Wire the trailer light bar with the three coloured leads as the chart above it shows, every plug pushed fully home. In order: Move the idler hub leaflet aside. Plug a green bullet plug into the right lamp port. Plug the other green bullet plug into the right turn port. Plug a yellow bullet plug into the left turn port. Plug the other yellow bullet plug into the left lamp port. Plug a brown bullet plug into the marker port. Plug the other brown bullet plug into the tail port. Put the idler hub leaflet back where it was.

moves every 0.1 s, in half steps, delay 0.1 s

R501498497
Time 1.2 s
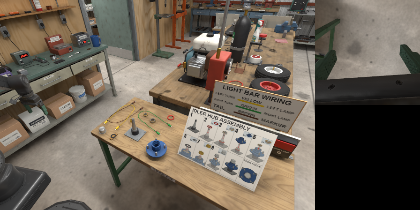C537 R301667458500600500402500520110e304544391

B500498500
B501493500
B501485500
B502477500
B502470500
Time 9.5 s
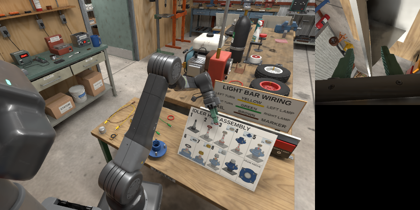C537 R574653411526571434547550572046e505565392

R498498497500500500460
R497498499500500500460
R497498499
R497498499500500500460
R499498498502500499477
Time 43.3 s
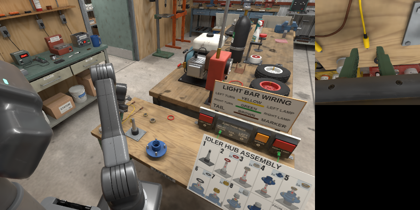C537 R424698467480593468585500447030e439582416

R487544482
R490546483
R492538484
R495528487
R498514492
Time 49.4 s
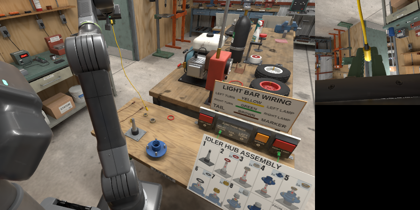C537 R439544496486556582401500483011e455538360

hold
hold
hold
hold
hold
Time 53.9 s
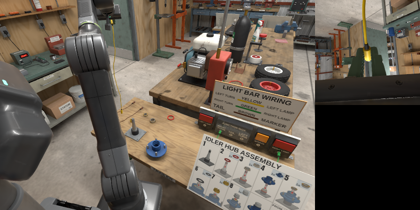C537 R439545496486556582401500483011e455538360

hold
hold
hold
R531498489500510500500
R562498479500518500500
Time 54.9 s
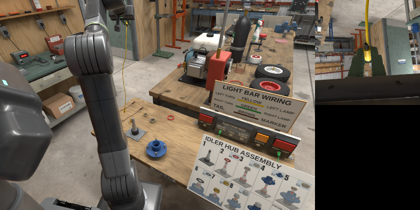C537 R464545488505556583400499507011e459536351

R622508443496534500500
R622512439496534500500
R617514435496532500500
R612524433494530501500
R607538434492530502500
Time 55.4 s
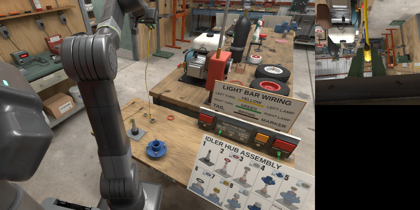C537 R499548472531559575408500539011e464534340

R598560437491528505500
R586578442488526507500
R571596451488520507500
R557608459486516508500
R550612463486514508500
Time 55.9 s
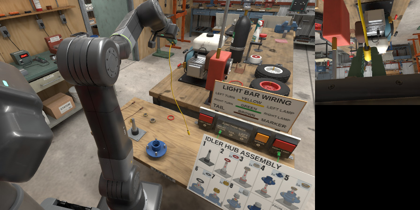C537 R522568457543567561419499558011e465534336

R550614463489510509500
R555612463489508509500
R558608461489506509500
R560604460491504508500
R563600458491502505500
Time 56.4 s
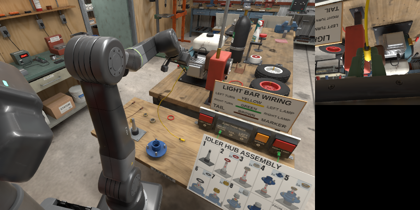C537 R537598448541576550423499564011e468534342

R565598457490502506500
R567596456491500508500
R568596457492500507500
R569596456492500507500
R568596455491500505500
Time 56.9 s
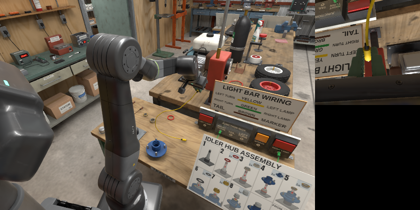C537 R554622438537582544424499565011e476536349

R571594455491498505500
R572590457491498505500
R574588456494498506500
R576588455494496506500
R576586455493494504500
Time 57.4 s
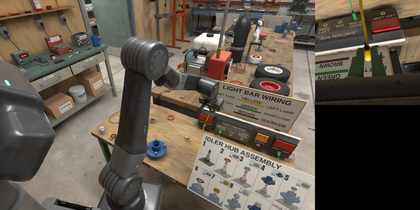C537 R574648426531587539423499563011e493543361

R578584456493494504500
R578584456493494504500
R580584455493492504500
R578582456493492504500
R578580458495494503500
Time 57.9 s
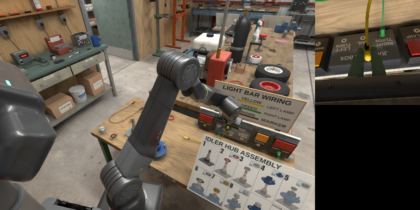C537 R598674414524591535418499558011e522560368

R573580466495494503500
R562580484497494502500
R550576503497496499500
R533564516
R519548521
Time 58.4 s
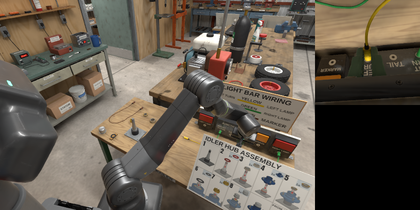C537 R614694409520593532416499554011e537575371

R506524515
R500506504500500500500
hold
hold
R499496498
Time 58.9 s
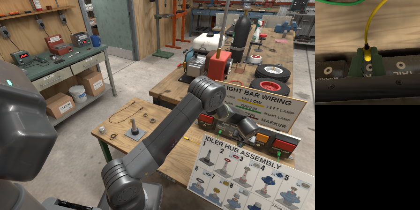C537 R617701412520593532416500554011e541581374

hold
R497496499
R496494500
hold
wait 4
R505500513
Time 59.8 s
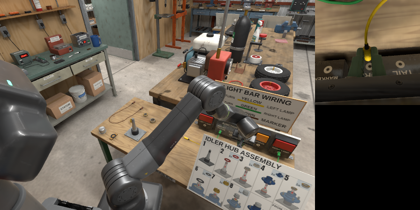C537 R617700412520593532416500554011e541581374

R514502527
R515500529
R512498521
R509498515
R508498514
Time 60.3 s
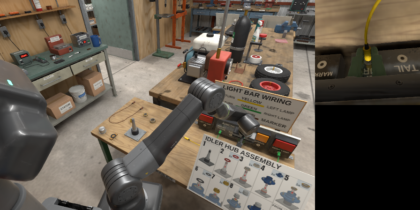C537 R620701418520593532416500554011e542585377

R509500515
R509500515502500496500
R509500515
R505500509503502498500
hold
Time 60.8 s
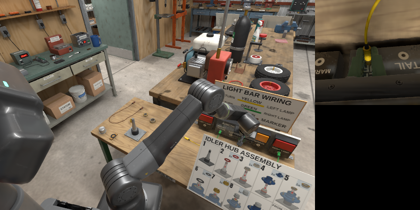C537 R621701420520593532416500554011e542586378

hold
R502498503
R499498498499500498500
R498496497
R495496496
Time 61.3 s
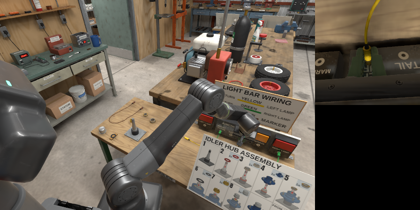C537 R621701420520593531416500554011e542586378

hold
hold
R496496498501500502519
hold
hold
hold
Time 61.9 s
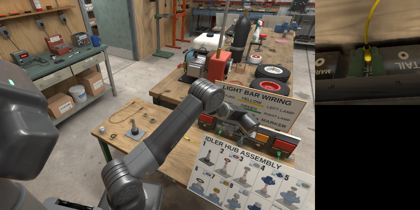C537 R621701420520593532416500554011e542586378

hold
R498498497
hold
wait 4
R497500499
hold
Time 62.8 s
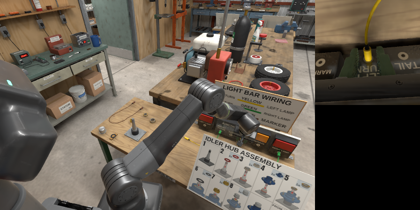C537 R621701419520593532416500554030e542586377

hold
hold
R487476487500496500500
R474450476500490500500
R458428472499478498500
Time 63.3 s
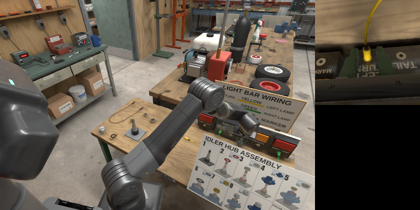C537 R619698418519593532415499552030e541584377

R440420478500466500500
R421426493500456500500
R406440507500448500500
R395460519500442500500
R389476524501442502500
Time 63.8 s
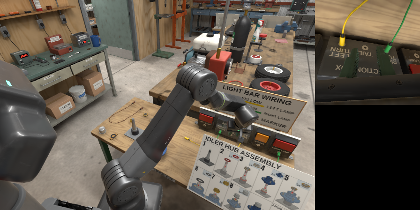C537 R600680415507593537402501517030e530567370

R386490528499444503500
R386496528498444501500
R386502528500444500500
R389508529501444502500
R393522527501444502500
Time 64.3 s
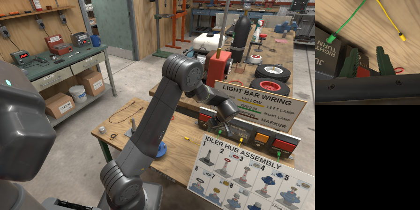C537 R568679423486593534408500461030e517559373

R399536525501444502500
R411552523500450500500
R426564521500458500500
R449564516500472500500
R472552512500484500500
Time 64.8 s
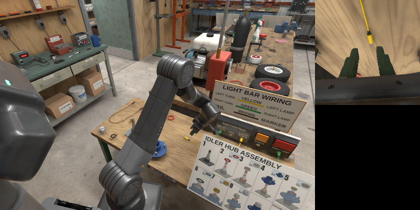C537 R547692429473593526430500428030e514563382

R489528504
hold
hold
R491514505500496500494
R484534512500492500500
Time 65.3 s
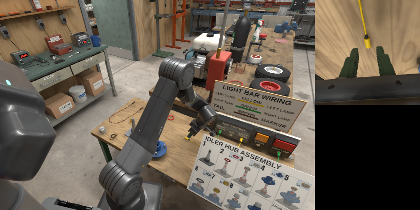C537 R545699431472593525435500424030e516568387

R480546514500492500500
R482544513500494500500
R486538511
R490528506
R494514501
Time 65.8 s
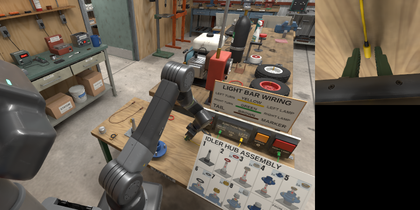C537 R541709434470593523438500422024e518574393

hold
hold
R497498499500500500476
hold
hold
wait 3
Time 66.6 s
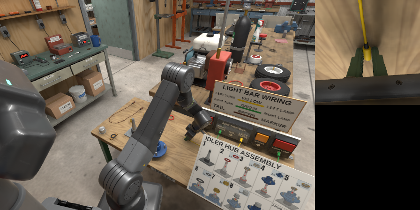C537 R541710434470593523438499422012e518575394

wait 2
R500472500500510500500
R503444501500522500500
R511428503502538499500
R521430504500550500500
R528444504500556500500
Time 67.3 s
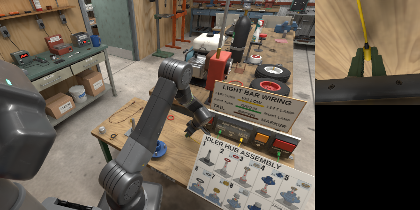C537 R542701435475593528426500432011e514568389

R531462505500558500500
R534478506500558500500
R536486506499558498500
R538494505499558498500
R538498505500558500500
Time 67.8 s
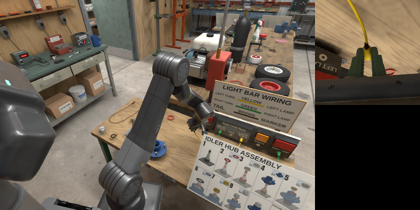C537 R552692437494593537401500485011e510561384

R541504506500558500500
R540508509499558498500
R539516514499556498500
R536524518500552500500
R529532522500542500500
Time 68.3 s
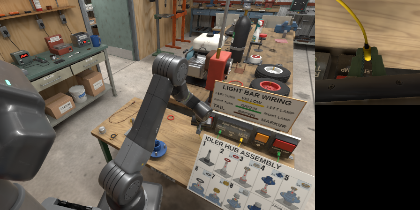C537 R563694440513593534407500537011e511566389

R521534523502530499500
R509520515501516497500
hold
R497498499
hold
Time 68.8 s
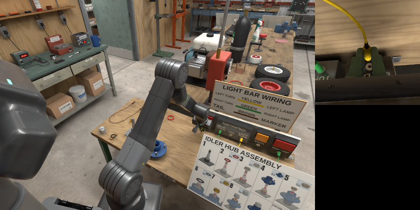C537 R567700444520593531416500554011e512570394

hold
hold
R507498512
R515500526
R516500527498502501500
R512498521
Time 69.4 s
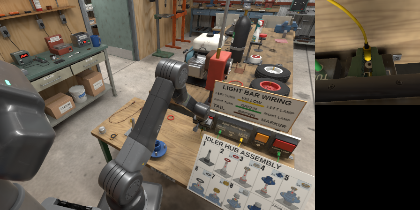C537 R569700447520593531415500553011e513572395

R509498515502500499500
R508498514
R508500514503500498500
R510500517
hold
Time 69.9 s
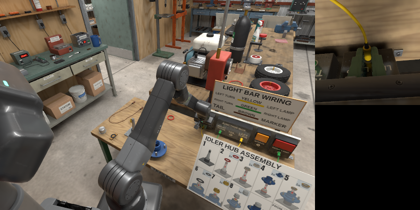C537 R571701450519593530416500554011e514575397

hold
hold
R502498503
R500496500502500499500
R498496497
hold
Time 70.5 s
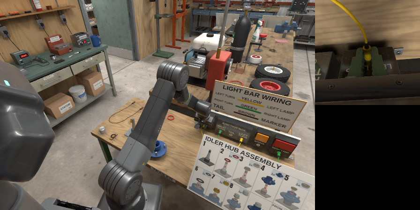C537 R572701451519593531416500554011e514574397

R498496497
hold
hold
R498496497500500500519
hold
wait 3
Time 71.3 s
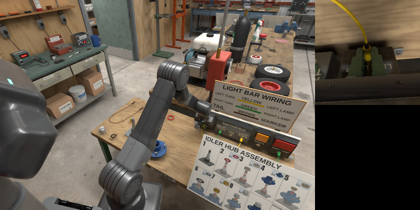C537 R572701451519593531416499554026e514574396

hold
hold
hold
R481478492
R461460489
R432456503499502498500
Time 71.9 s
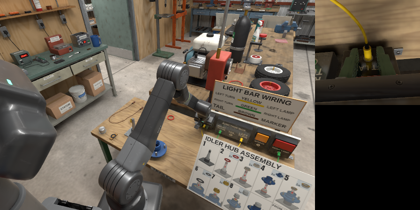C537 R570698450519593531416499554030e510570395

R411466523500504500500
R401476538
R401484545500502500500
R401490549500502500500
R402496551500504500500
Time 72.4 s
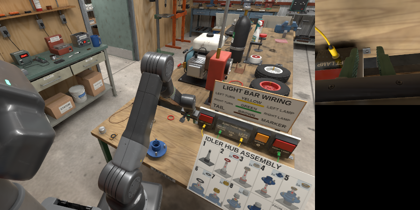C537 R548691457520593530417500556030e497564396

R403498553
R405498555502502499500
R405496555502502499500
R403496553500502500500
R405496552501502502500
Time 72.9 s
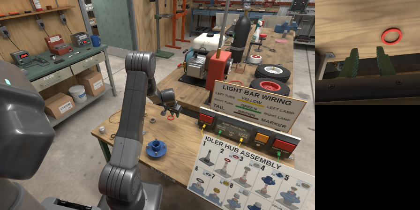C537 R523690471522593530418500558030e481565403

R405498552501502502500
R406496554500502500500
R405498555500504500500
R405498555
R405496552503502501500
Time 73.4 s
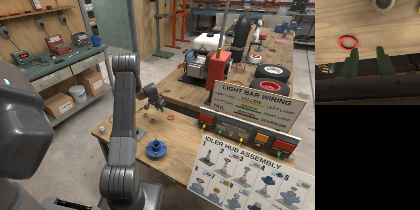C537 R497690486523593529420501560030e466569408

R407496551
R408498553500502500500
R409500554500504500500
R411502553
R417508552
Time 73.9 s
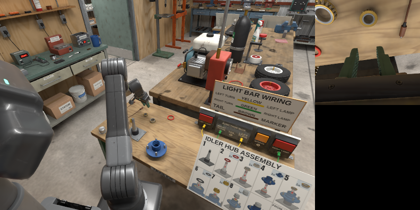C537 R471690501524593529422500562030e452576414

R426516549501502502500
R457530537
R488538523
R506526510502500499500
hold
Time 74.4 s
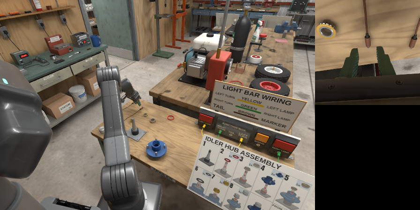C537 R456696512524593529423500563030e443588420

hold
hold
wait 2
R503498498
R505498497
hold
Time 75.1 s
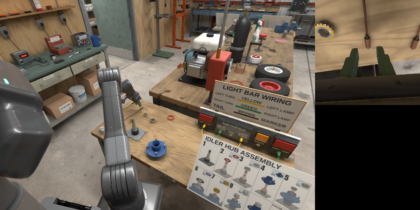C537 R457697512524593529423500563030e444589421

hold
hold
R506516506500500500493
R510536513
R514548515
R514546515
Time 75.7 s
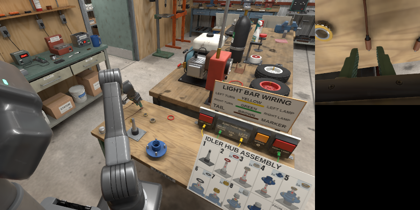C537 R459703514524593529423500563023e444595424

R512536512
R510526508
R505514504
hold
hold
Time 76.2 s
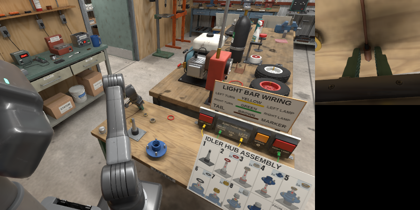C537 R461710517524593529423500563023e445600427

R501500497500500500477
hold
hold
hold
hold
hold
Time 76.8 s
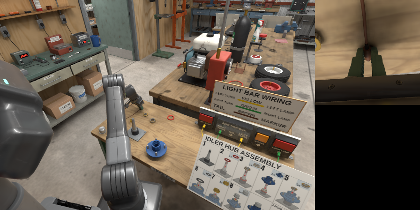C537 R460710517524593529423500563011e445600427

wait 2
R500468496
R497432495500496500500
R490390492503494498500
R486370488505492497500
R478356487507490496500
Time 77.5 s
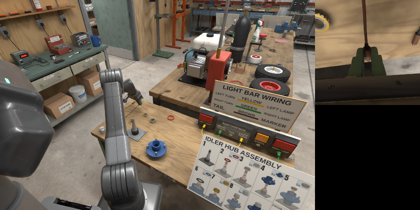C537 R459694516524592531421500561011e445591422

R476356487508488493500
R471358487511486491500
R470358488514484492500
R469356491514484492500
R470354492515484491500
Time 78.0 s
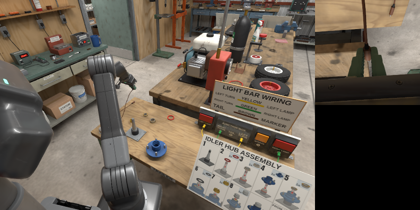C537 R451656513525586544413500550011e444569406

R472354500520482490500
R477354509522480489500
R482352520524478490500
R483352526527476491500
R488350530530476492500
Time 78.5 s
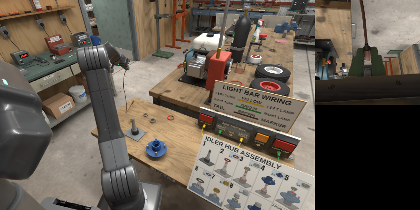C537 R445616516523574564406500533011e444555391

R492350533532476490500
R496350533533478492500
R502350527532478495500
R511350514530480496500
R522352498527484498500
